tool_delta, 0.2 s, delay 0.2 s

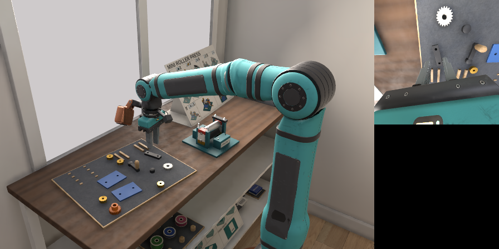R -118 672 1098, 1 100 0, -49 0 -87, 30. Camera 740, 1 47 88, 100 -2 0

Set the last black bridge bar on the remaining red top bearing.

R498504508499500500500
